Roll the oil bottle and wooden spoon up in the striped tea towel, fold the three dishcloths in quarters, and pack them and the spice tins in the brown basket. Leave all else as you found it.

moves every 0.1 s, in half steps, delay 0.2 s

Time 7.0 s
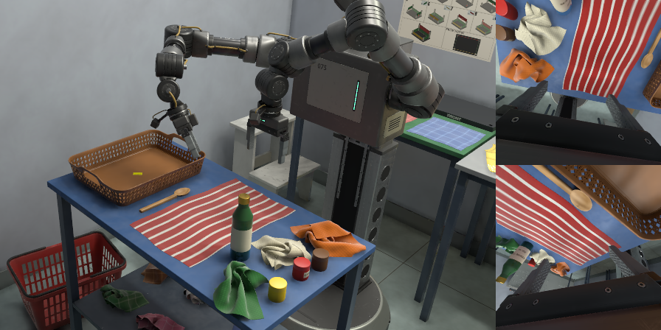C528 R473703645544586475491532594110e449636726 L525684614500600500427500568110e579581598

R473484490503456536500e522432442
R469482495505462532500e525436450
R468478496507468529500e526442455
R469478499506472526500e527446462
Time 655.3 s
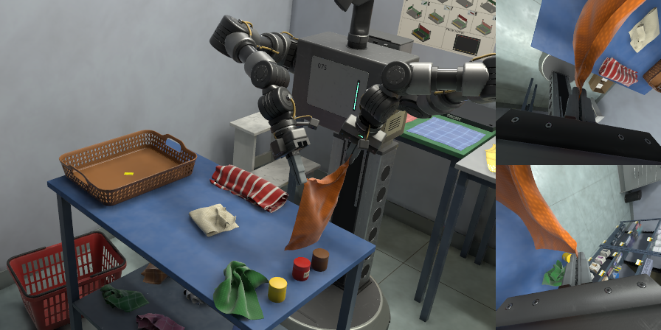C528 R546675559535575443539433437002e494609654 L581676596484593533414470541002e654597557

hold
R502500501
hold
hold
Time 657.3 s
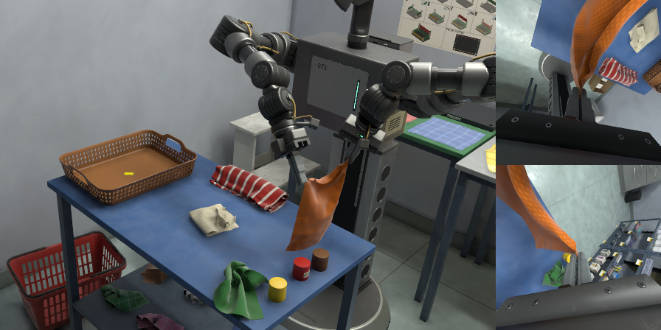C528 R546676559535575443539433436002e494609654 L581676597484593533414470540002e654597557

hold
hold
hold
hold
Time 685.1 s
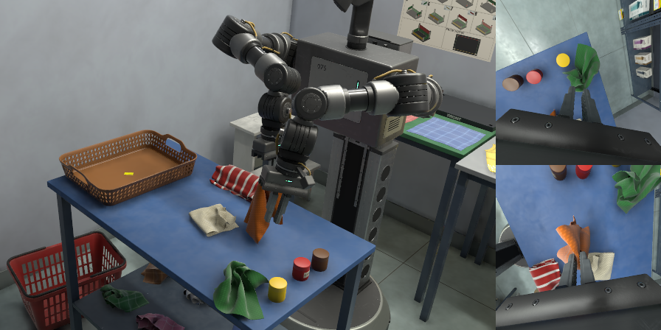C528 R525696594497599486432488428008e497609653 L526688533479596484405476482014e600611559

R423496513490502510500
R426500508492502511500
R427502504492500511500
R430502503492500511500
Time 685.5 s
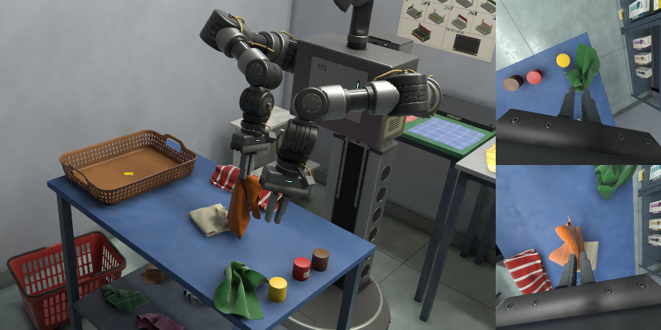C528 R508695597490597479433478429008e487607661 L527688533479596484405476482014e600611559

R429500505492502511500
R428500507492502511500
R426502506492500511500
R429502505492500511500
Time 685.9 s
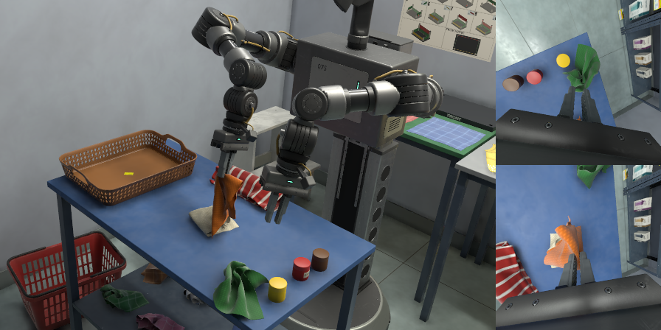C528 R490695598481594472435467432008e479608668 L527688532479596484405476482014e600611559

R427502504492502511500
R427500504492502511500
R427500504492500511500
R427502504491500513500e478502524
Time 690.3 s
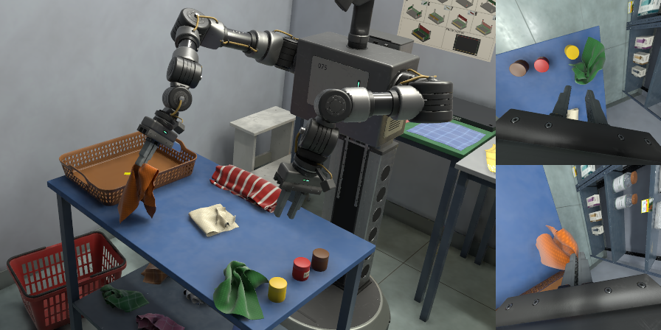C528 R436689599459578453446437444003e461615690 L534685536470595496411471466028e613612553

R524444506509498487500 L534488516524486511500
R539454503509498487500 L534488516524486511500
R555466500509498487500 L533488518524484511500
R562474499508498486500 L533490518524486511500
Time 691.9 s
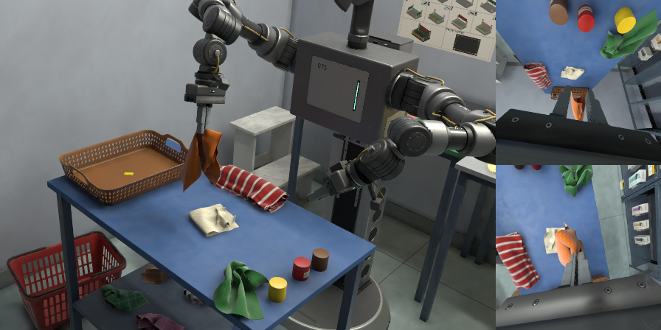C528 R480663599496596472432477430003e477594681 L553681552440570538433482428028e655632547

R555500503505498491500 L514500521519498510500
R555500503505500491500 L515498519519498510500
R555498503506500494500 L512498520518498509500
R555500503506498494500 L512500520518498509500
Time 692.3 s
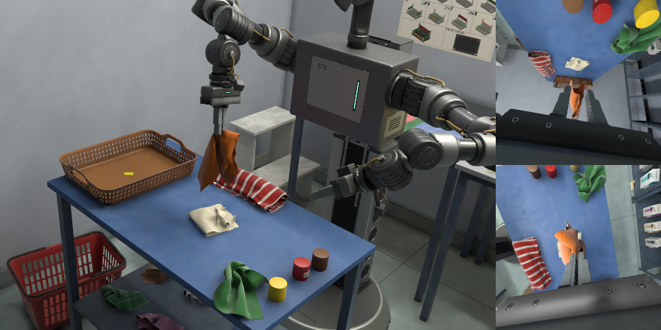C528 R492663600502597476431484429003e479594678 L556681556434559547435487425028e662637548

R556500501505498491500e517494486 L512500520519498510500
R555500503505498491500e517492486 L512500520519498510500
R555498503506498492500e520488488 L512500520519500510500
R555498503506500492500e523486487 L512500520519500510500
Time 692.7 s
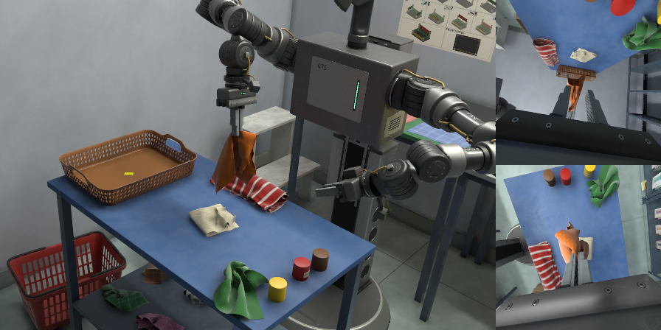C528 R504663600507598480431490428003e482593675 L559681561429547553438493422028e668642550

R551500502504500493500e519490490 L513500518518500509500
R533500502503498495500 L509500512511500506500
hold
hold
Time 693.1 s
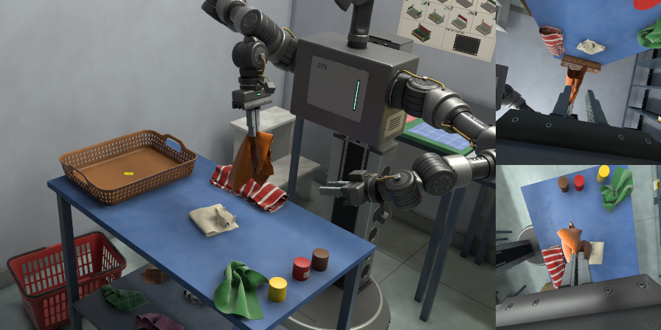C528 R516663601512598483431496427003e487590672 L562681564427535558438499422028e673646552

hold
hold
hold
hold
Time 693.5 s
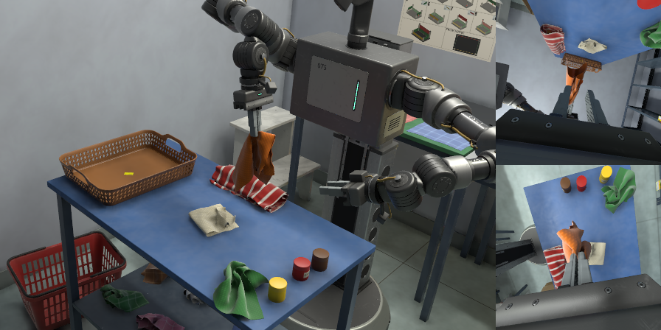C528 R516663601513598484432497427003e487590672 L561681565426535558438500422028e674647552

hold
hold
hold
hold
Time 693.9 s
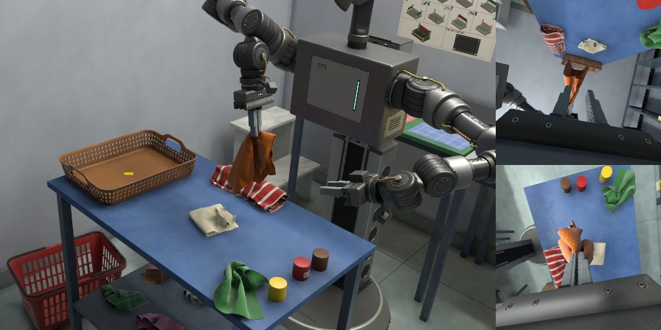C528 R516663601513598484432497427003e487590672 L562681565426535558438500422028e674647552

hold
hold
hold
hold
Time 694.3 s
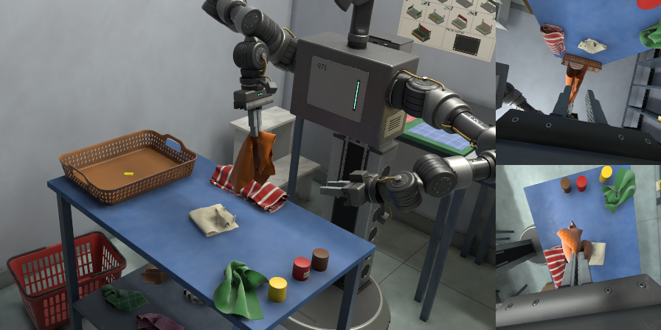C528 R516663601513598484432497427003e487590672 L562681565426535558438500422028e674647552

hold
hold
hold
hold
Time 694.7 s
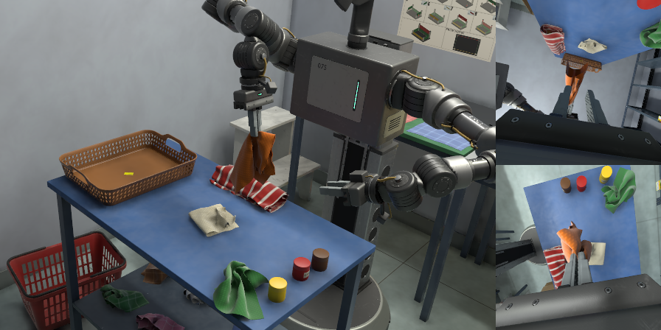C528 R516663601513598484432497427003e487590672 L562681565426535558438500422028e674647552

hold
hold
hold
hold
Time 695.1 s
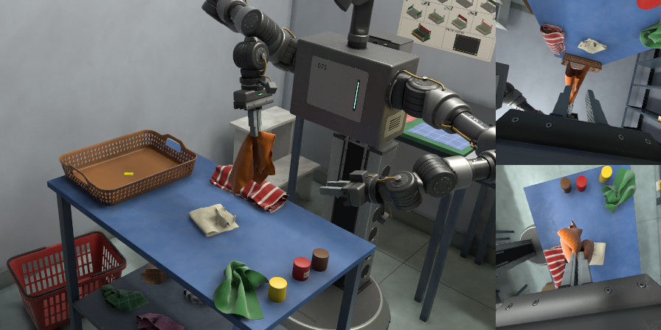C528 R516663601513598484432497427003e487590672 L562681565426535558438500422028e674647552

hold
hold
hold
hold
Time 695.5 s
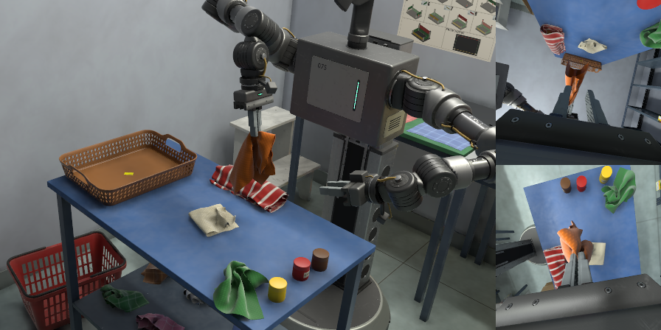C528 R516663601513598484432497427003e487590672 L562681565426535558438500422028e674647552

hold
hold
hold
hold
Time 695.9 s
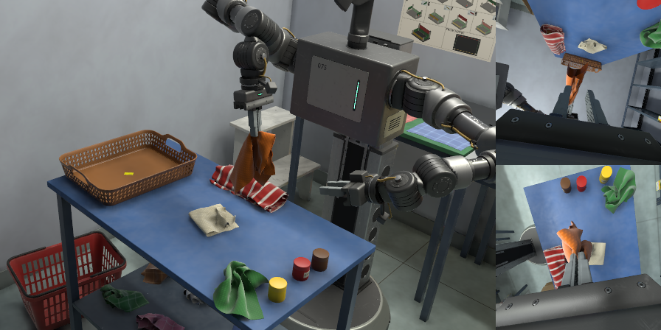C528 R516663601513598484432497427003e487590672 L562681565426535558438500422028e674647552

hold
hold
hold
hold
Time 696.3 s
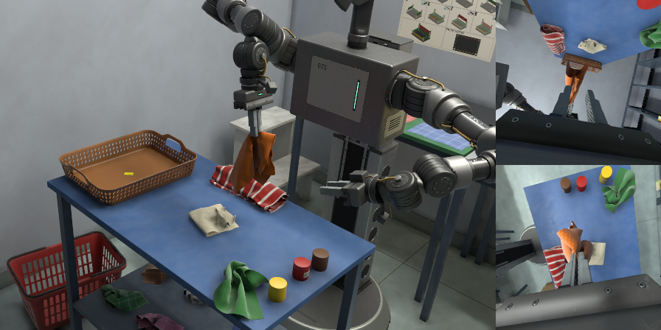C528 R516663601513598484432497427003e487590672 L562681565426535558438500422028e674647552

hold
hold
hold
hold
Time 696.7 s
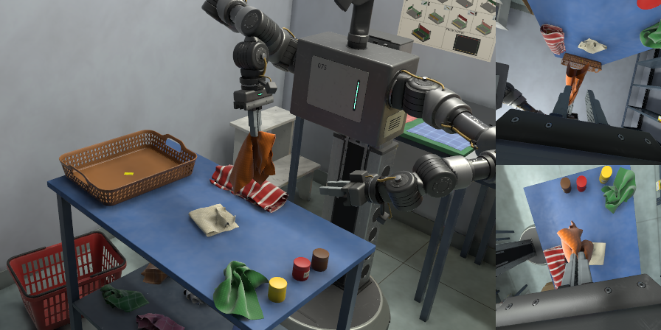C528 R516663601513598484432497427003e487590672 L562681565426535558438500422028e674647552

hold
hold
L480500516502498501500
L462502529504496502500
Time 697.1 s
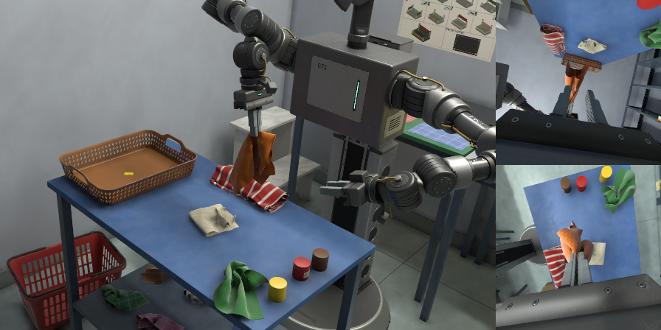C528 R516663601513598484432497427003e487590672 L562681565426535558438500422028e674647552

L453504536504496502500
L453506536501496503500
L455504533501496503500e471508491
R502500501 L455504533503496504500e468510492
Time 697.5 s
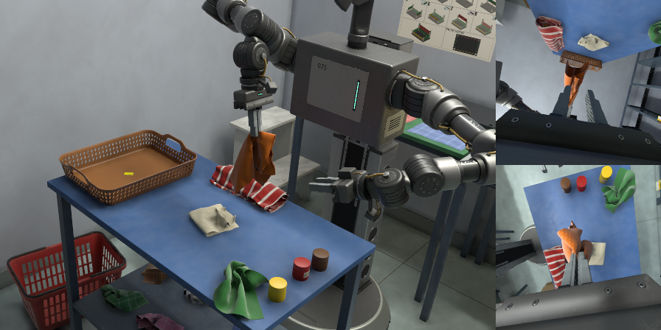C528 R516663601513598484432497427003e487590672 L554681571425533557440500420028e670649551

L454504534503496504500e468510492
L454504534501496503500e464514492
L454502534502496501500e467516494
L454504534504494502500
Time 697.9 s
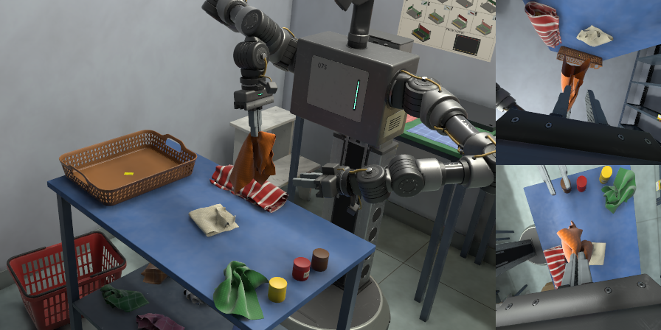C528 R516663601513598484432497427003e487590672 L544682578422530555442500419028e663651549

L457504534503494504500
L458504532
L463506528
L468508521
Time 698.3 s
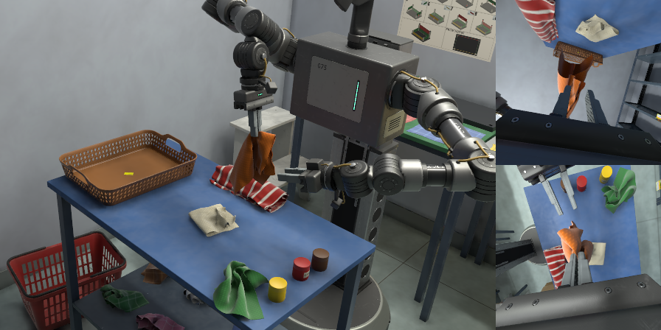C528 R516663601513598484432497427003e487590672 L534683585420528553445501417028e655655548

L472508519
L475508516
L484506512
hold
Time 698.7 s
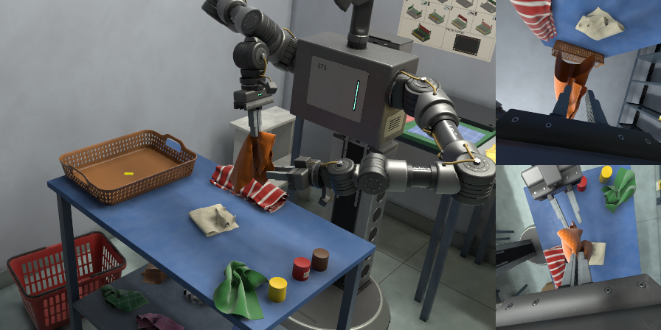C528 R516663601513598484432497427003e487590672 L527685590420528553445500417028e647658547

hold
hold
hold
hold
hold
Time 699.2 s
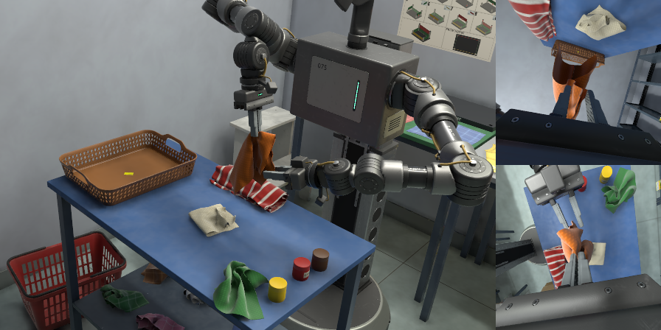C528 R516663601513598484432497427003e487590672 L526685591420528553445500417028e645659547

hold
hold
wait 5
L500500500502500501472
hold
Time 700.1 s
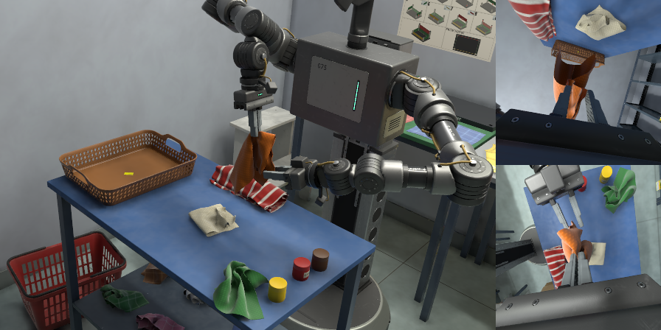C528 R516663601513598484432497427003e487590672 L526685591420528553445500417028e645659547

hold
hold
hold
hold
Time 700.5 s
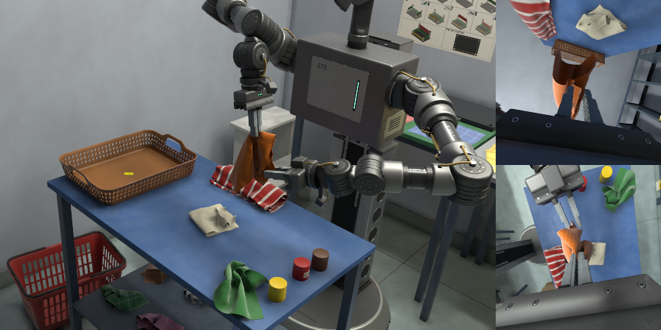C528 R516663601513598484432497427003e487590672 L526685591420527553445501417012e645659547

hold
hold
R497492501498502499525 L506484497496498495500
R496486503496502500500 L511470492491498491500
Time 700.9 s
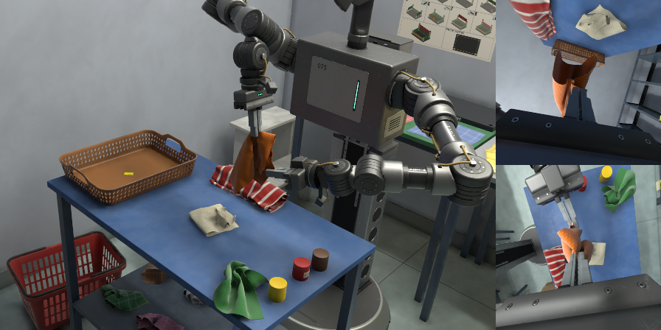C528 R516663601513598484432497427003e487590672 L526685591420527553445501417002e645659547

R496482507494502499500 L514464491491500488500
R495484509496504495500 L514466491491500488500
R484484517497516489500 L511460492488500484500
R473486524499530486500 L508456493485502481500
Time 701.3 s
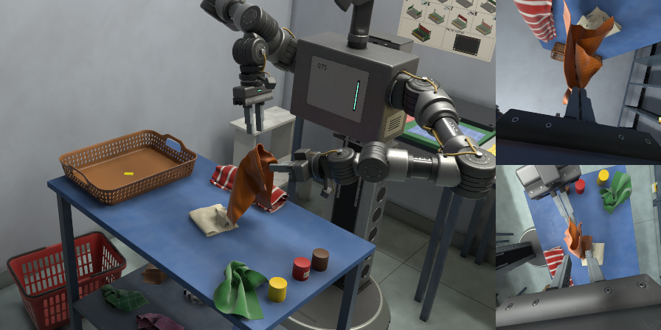C528 R515660601513597481430495428028e486590674 L528680589421535551446500416002e646653546

R466486529499536481500 L507454495483502477500e478424495
R467486532499538481500 L507454495483502477500e475420500
R469486533500538479500 L508452493483502477500
R470486530500536479500 L509454491485500478500
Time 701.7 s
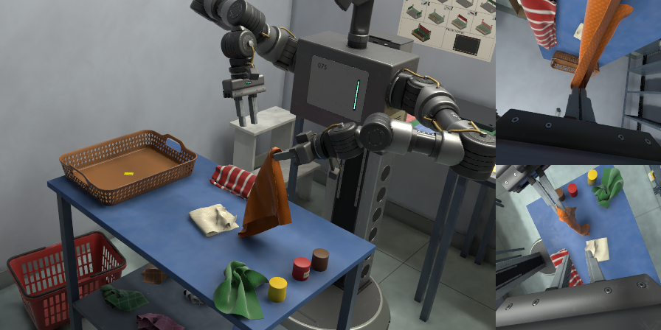C528 R510657606520595475416503445028e477591682 L530670587428551547445498417002e643640545

R469484529502536479500 L509452491485500478500
R469490529503538477500 L508456493483502477500
R472504526505546473500 L504462497482502479500
R475522525510554469500 L500468500484502480500
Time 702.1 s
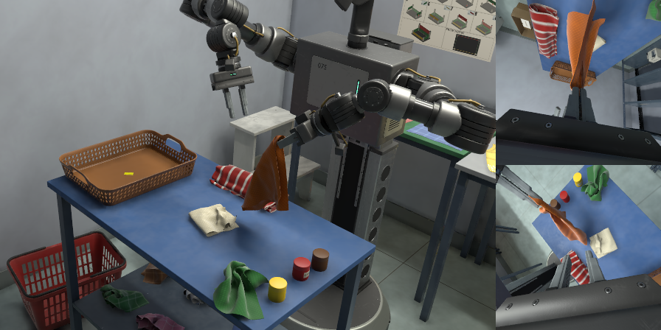C528 R503654613527591470406518471028e468596693 L532660586438567540444498417002e638625547

R477530522512558465500 L499472502485502478500
R478532520513556464500 L500472500485502478500
R477530522514554462500 L500474500485502478500
R477530522515554460500 L499472502484502480500
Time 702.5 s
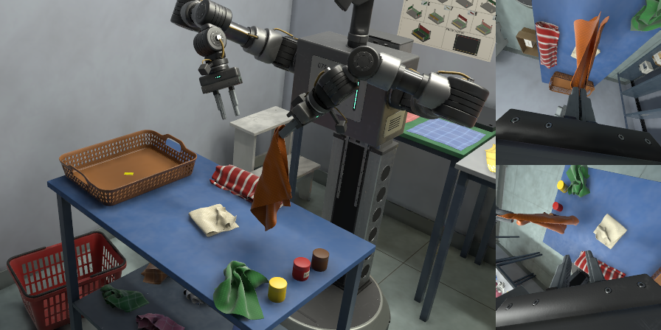C528 R498658618534587463409540511028e460605702 L533653585450581532442497418002e629611551

R479530523516554461500 L499474502484502480500
R479532523518552462500 L499474502485502478500e458430548
R477530522520552459500 L500474500485502478500e462422559
R477530522521550457500 L500472500485502478500e463424564
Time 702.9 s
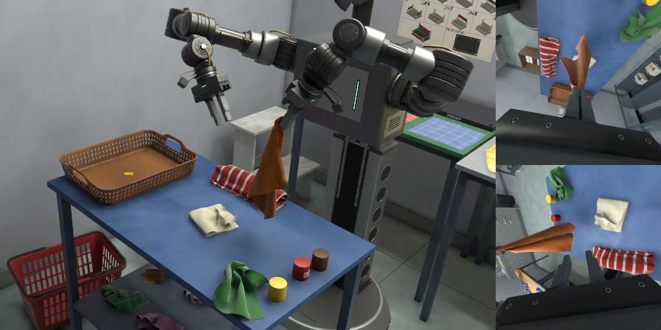C528 R493665623542580457436560549028e453618712 L532648586464590523441497420002e619598558

R479530523521548457500 L500472500486502479500e463430569
R481532519521546457500 L500474500487502482500e464438567
R491536509521546452500 L502484501491502488500
R504538497521546448500
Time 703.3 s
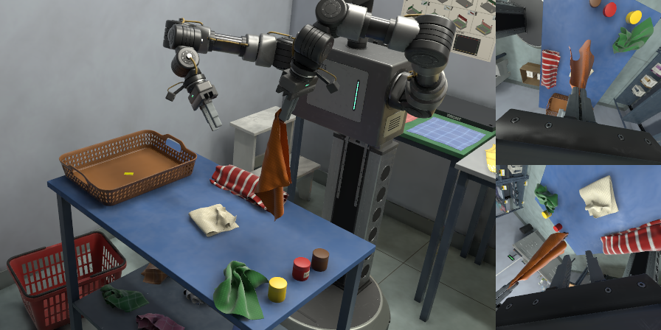C528 R488672627550572452480563575028e450629722 L532642585479597514439498421002e611582571

R510540490520544445500e498562529 L502500496
R511538488521542443500e503558529
R509538491524538443500
R507540495525536441500
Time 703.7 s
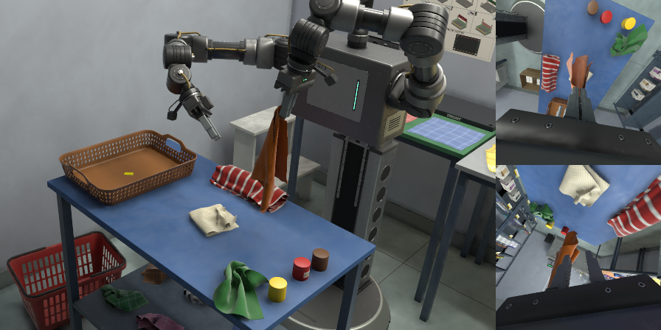C528 R489680627559559444530548582028e449642729 L532640585483598511438498421002e608577577

R506542494524534438500 L499500502
R506538492524528443500
R506524494515516463500
R504508497505506487500
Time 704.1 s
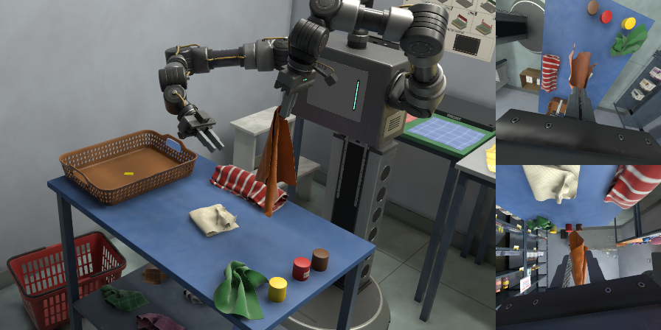C528 R490689625566542438565511576028e450656733 L532640586483598511438498421002e608577577

hold
R502498501500500500500
hold
hold
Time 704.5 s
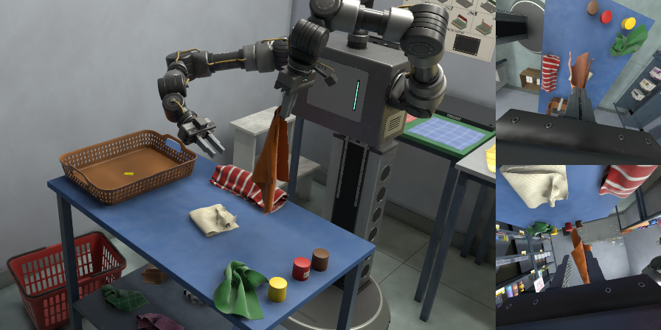C528 R491691625567537436569500573028e451661734 L532640585483598511438498421002e608577577

hold
hold
hold
hold
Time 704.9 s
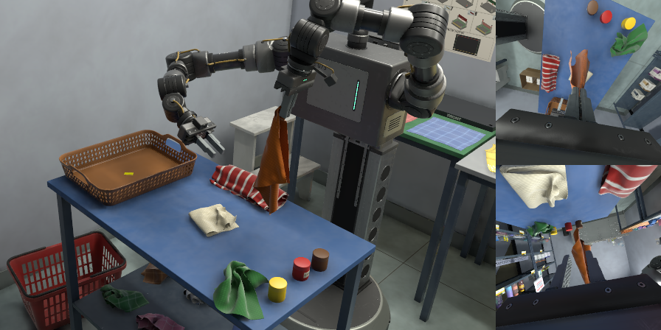C528 R491691625567537436569500573028e451661734 L532641585483598511438498421002e608577577

hold
hold
hold
hold
